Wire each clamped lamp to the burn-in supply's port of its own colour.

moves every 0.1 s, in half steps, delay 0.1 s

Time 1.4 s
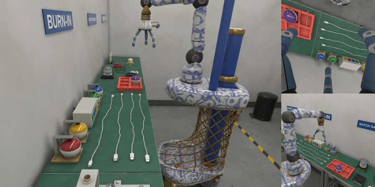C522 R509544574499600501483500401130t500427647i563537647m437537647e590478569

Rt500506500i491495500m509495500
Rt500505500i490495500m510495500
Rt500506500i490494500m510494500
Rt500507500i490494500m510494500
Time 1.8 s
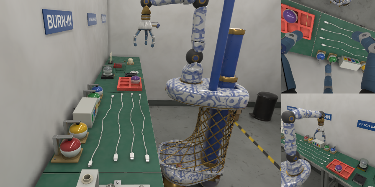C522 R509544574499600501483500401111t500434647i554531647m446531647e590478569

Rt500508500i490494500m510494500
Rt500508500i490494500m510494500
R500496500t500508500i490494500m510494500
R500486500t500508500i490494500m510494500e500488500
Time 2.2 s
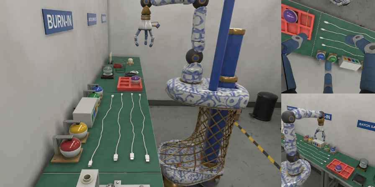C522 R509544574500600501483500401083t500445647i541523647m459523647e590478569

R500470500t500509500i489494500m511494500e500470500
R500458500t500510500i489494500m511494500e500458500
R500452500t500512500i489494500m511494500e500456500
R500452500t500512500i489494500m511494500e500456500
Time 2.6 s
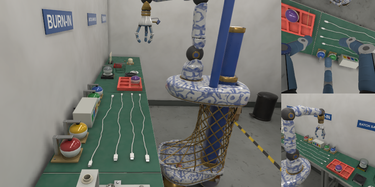C522 R509537574499600501483500401057t500456647i528517647m472517647e590473569

R500460500t500512500i495497500m505497500e500456500
R500476500t500513500i495497500m505497500e500466500
Rt500513500
Rt500502499i494497498m506497498
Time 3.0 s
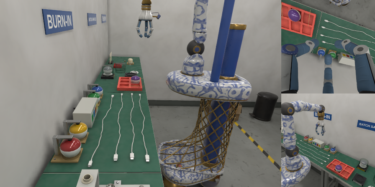C522 R509530574500600501483500401035t500471647i521512647m479512647e590464569

Rt500505498i490494496m510494496
Rt500502499i499499499m501499499
Rt500507498i496497498m504497498
Rt500510497i492495496m508495496 B500502501
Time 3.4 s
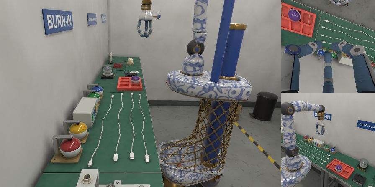C522 R509530574499600501483500401021t500477645i514508645m486508645e590464569

Rt500511496i489494494m511494494 B500507503
Rt500496502i505503502m495503502 B500514505
Rt500493504i511506505m489506505 B500521508
B500528511
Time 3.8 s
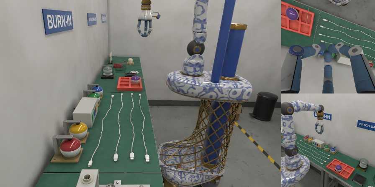C522 R508530571499600500484500401006t500486643i508504641m492504641e589464566

B500534513
B500540515
B500545517
B500548519
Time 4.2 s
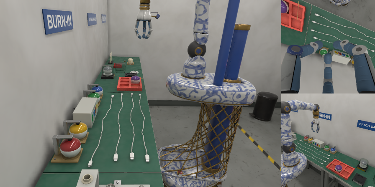C522 R506530550499600500488500401027t500478647i519510646m481510646e587464552

B500551520
B500551519
B500552520
B500550519
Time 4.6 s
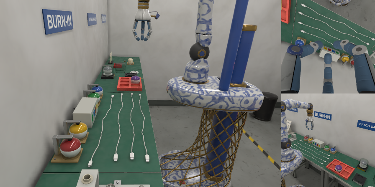C522 R503530523499600501494501400027t500478647i519510647m481511647e584464530

B500549519
B500546518
B500543516
B500538514
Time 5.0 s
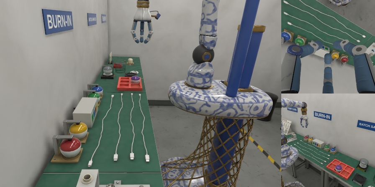C522 R503530496499600501500501400027t500478647i519511647m481511647e583464508

B500532512
B500525510
B500518507
B500511504
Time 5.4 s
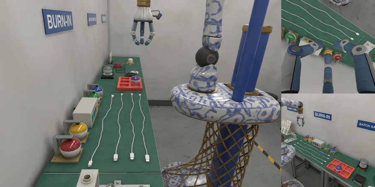C522 R503530480499600501503501400027t500478647i519511647m481511647e583464493

hold
hold
hold
hold
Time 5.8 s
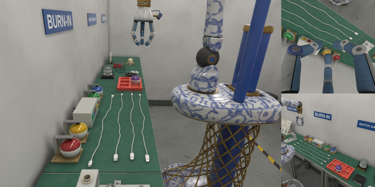C522 R503530478499600501504501400027t500478647i519511647m481511647e583464490

hold
hold
hold
R498502499500498500500
R492514497503494499500
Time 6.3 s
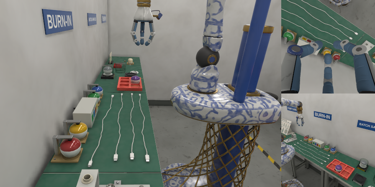C522 R503530478499600500504500400027t500478647i519511647m481511647e583464490

R483534493508486503500
R472556488511476505500
R462576484515466506500
R451590483519458511500
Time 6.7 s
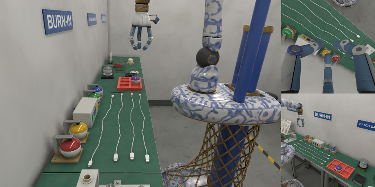C522 R500537477498600505514505401027t500478647i519511647m481511647e580464489

R437594486520452516500
R421590494521448522500e448512474
R406584503521446529500e447514468
R396576504521442534500e447516468
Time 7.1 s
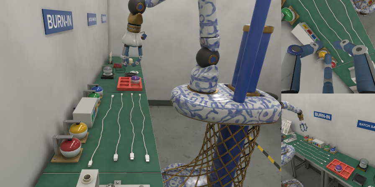C522 R486557475484597517544522413028t500478647i519511647m481511647e568466486

R392570501521434534500e444520472
R396570489521426534500e442526468
R409574469517418531500e442530465
R432576451515412527500
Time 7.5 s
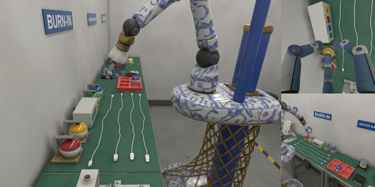C522 R462572475455588517571546446028t500478647i519511647m481510647e555471479

R459580436513406523500
R487582420509404518500
R512578409504404515500e453546448
R531568398499402512500e456550448
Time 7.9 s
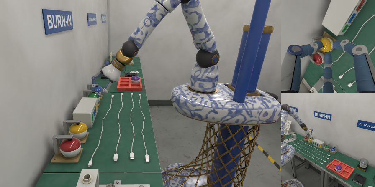C522 R452589460440579489579561504028t500478647i519511647m481510647e543479471

R543552391494402513500e460550453
R550538389490404515500e463552455
R555526395487410515500e468552459
R562516407485416514500e471550461
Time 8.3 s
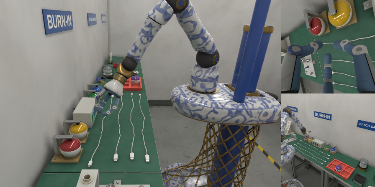C522 R460601436455573449552568551028t500478647i519511647m481510647e534489460

R568512423482424512500e476546464
R567508442483434508500e480544469
R563506458484446506500e484538474
R554502471486456503500e488532479
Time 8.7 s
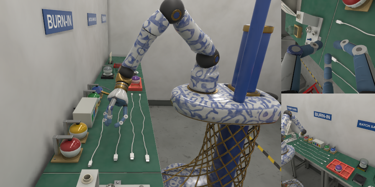C522 R475604419485564425514577563028t500478647i519511647m481510647e530498452

R540500481489468502500e490526486
R525500488493480500500e494518491
R513500495496490499500
hold
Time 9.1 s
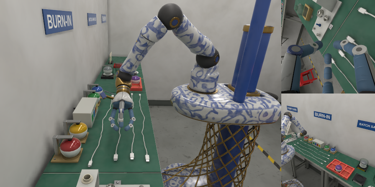C522 R485605414503558419498581558028t500478647i519511647m481510647e528503449

hold
hold
R493518500
R484540499
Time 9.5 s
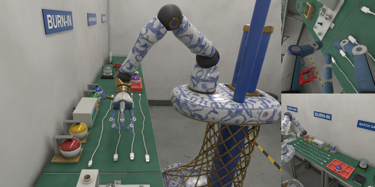C522 R485605414504558418497582557028t500478647i519511647m481510647e528504449

R472564498
R464576500
R468572500
R474558502
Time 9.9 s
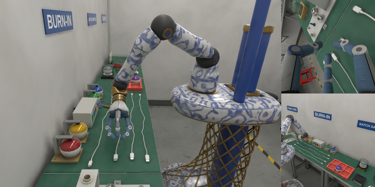C522 R480617413505557418497582557028t500478647i519511647m481510647e521515448

R483540500
R488526499
R496512499
R499504502
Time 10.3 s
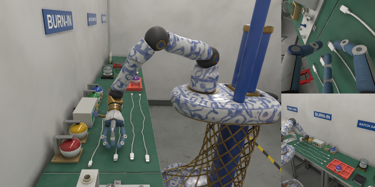C522 R475626413505557418497582557028t500478647i519511647m481510647e517524449

hold
R500500500498500499500
hold
hold
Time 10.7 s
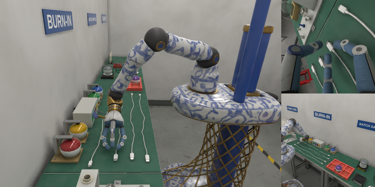C522 R475627413505557418497582557028t500478647i519511647m481510647e516525449

R507506490
R515514481501502503500e508508481
R519518476
R517518478
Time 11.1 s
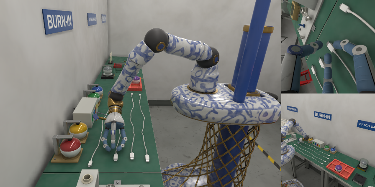C522 R476628412505557418497582557028t500478647i519511647m481510647e517526448

R511512488
hold
hold
hold
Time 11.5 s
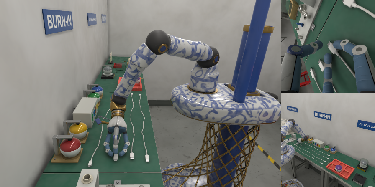C522 R479631408504557418497582557028t500478647i519511647m481510647e518527446

hold
R500500500
R500504500
R500508500
R500510500
R500512500
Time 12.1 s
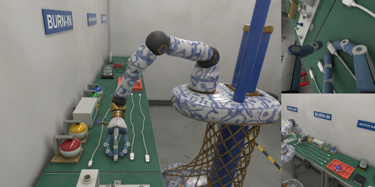C522 R479632408504557418497582557028t500478647i519510647m481510647e518528446

R500500500i500501500
hold
hold
Rm500501500
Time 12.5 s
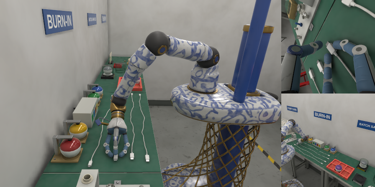C522 R479632408504557418497582557027t500478647i519510646m481510646e517528446

hold
Ri500502501
Rt500502500i499501501m501500501
R500502500t500506499i495498500m506497500
R500506500t500506500i493497500m509495500
R501508498t500505500i495498500m505498500
R501508498t500505500m503499500
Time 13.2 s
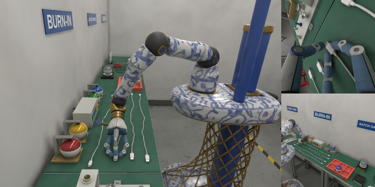C522 R479633408504557418497582557017t500483647i515507647m486507647e517529446

R501508498t500501499i497501499m503500499
R501508498t500503498i493499497m508498497
Rt500504497i490498496m511498495
hold
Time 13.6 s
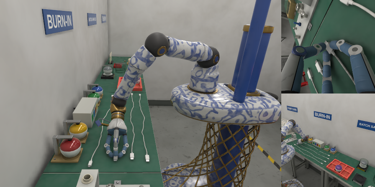C522 R479634408504557418497582557012t500487645i515503646m486503646e517530446

Rt500503499m510499496
hold
hold
hold
Ri491501497
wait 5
R501498498t500501499i489500496m511499495
R501492498t500505497i485497493m515496492
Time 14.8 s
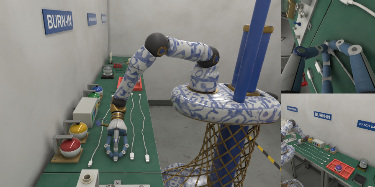C522 R479634408503557418497582557009t500491644i514502646m487502646e517530446

R501484498i484497492m516496492
R500478500
R498470499
R498464499i485497493
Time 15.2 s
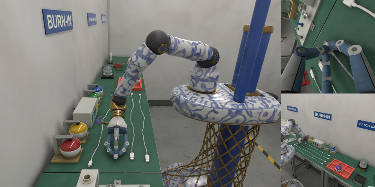C522 R479631408504557418497582557005t500495641i514502645m487502645e518527446

R500468500
R500474500
R500486500
hold
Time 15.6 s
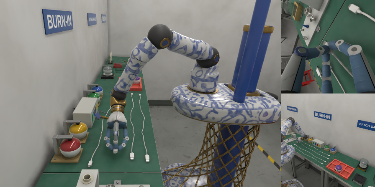C522 R479625408503557418497582557005t500495641i514502645m487502645e519522446

hold
R498492518500508500500
R494484537500518500500
R492474558500528500500
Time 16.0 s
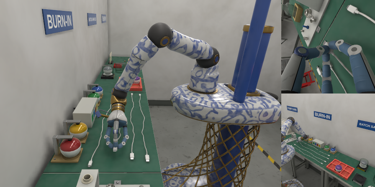C522 R478623410500557418499582557005t500495641i514502645m487502645e520520447

R490472568500534500500
R487476571500536500500e505466521
R489484570500538500500
R492494565500538500500
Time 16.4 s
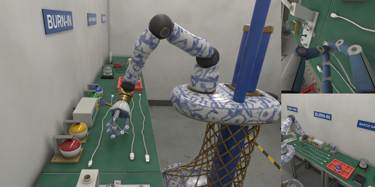C522 R476618423482557420511582556005t500495641i514502645m487502645e520513451

R491500562499538502500
R490502561499540502500
R491502559500538500500
R491502559500538500500
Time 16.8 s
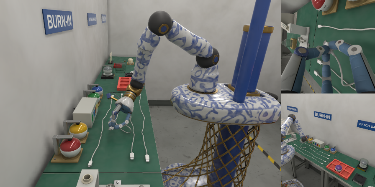C522 R473618438457556429528583548005t500495641i514502645m487501645e520510455

R491502559502538501500
R491502559502538501500e500504493
R491502559500538500500e504512476
R492504558500540500500e508516471
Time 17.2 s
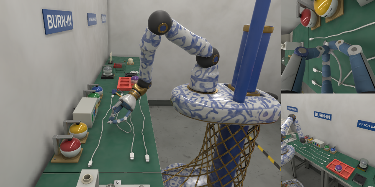C522 R471618452439556444540583539005t500495641i514502645m487501645e519509456

R490502556499540502500e509518470
R489502558501540503500e506514477
R489502558502538501500e502506489
R489502558500538500500
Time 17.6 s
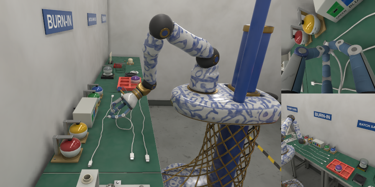C522 R468619465425555463549583525005t500495641i514502645m487501645e521513451

R489502558500540500500
R482506555500540500500
R473510547501538503500
R460518531501532503500
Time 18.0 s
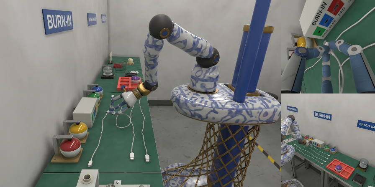C522 R464620478418555485554584510005t500495641i514502645m487501645e520513451

R454522514500524500500
R458520505500516500500
R471514500500510500500
R485508497i484497493
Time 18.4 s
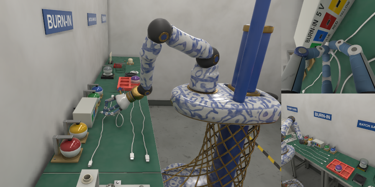C522 R456624481416554498554584501005t500495641i514502645m487501645e519517450

hold
hold
Rm517496492
R498498499
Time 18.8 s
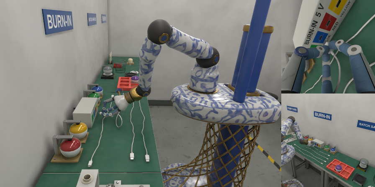C522 R455625481416554499554584500005t500495641i514502645m487501645e519518449

R488498499501496498500
R481496499502494497500t500502500
R480496501502494497500
R481496499502494497500
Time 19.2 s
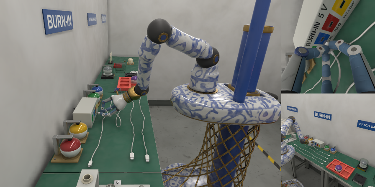C522 R452624481417556497556583503005t500495642i514502645m487501646e519517450

R487500498t500502499i483496492
R491502499
R497504498
R497502498m518496491
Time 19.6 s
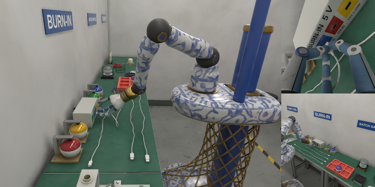C522 R449624480418557496557582505005t500496642i514502646m487501646e518517451

R497502498
R497502498
R496502499
R493500500
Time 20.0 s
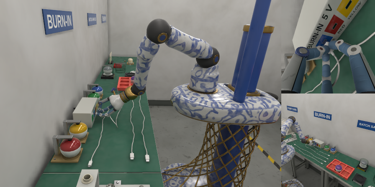C522 R449625480418557496557582505005t500496642i514502646m487501646e518517451

R493498500
R493498500
R493500500
R493500500
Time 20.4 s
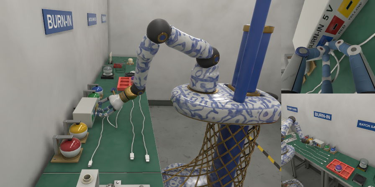C522 R448625480418557496557582505005t500496642i514502646m487501646e518517451

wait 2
R491500499t500504498i480495490m520494489
Ri480494489m521494489
R488498499t500504498m521494488
hold
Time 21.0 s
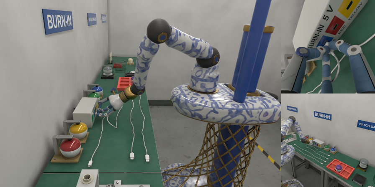C522 R448625480418557496557582505004t500497641i513502645m487501646e518517451

R488500499i480494489e496498509
R488500499
hold
hold
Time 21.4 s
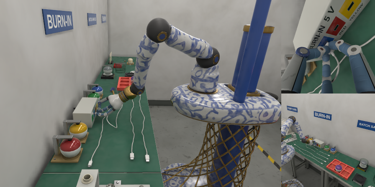C522 R448624480418557496557582505004t500497641i513502645m487501646e518516452

hold
R493500500t500504498i479493489m522493488
R496500499
Ri479493488
R497502501i480492489m521492488
Rt500499500i485495492m515495492
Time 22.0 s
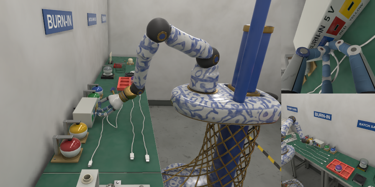C522 R448624480418557496557582505004t500497641i513502645m487501646e518516452

Rt500491503i496501498m504501498
Rt500485505i503506501m496506501
Rt500485505i504506501m495507501
Rt500491503i504507502m496507501
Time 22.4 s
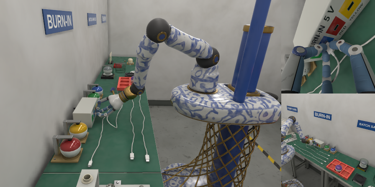C522 R448625480418557496557582505014t500486645i515505646m485504646e518516452

R500500500t500497501i502505501m498506501
Ri500503500m500503500
Ri499501500m501501500
R503500499499500504500
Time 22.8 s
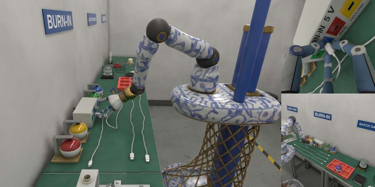C522 R448625480418557496557582505023t500481647i517510647m483510647e518517452

R507500500500500507500
R513502502498500513500
R515504503498502518500
R517504504498502520500
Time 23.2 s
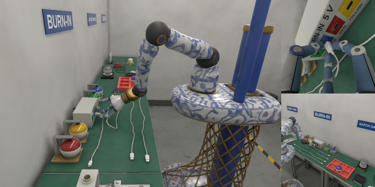C522 R449625480414551496551586504023t500481647i517510647m483510647e518519451

R518502502498500520500
R516502501499500516500
R509502501499502512500
R504502501
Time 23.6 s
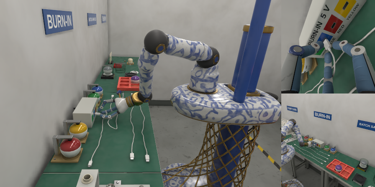C522 R452625481408539496539592502023t500481647i517510647m483510647e516527448

R502500501501500503500
R500500500
Rt500504500i497498500m503498500
Rt500506500i495497500m505497500
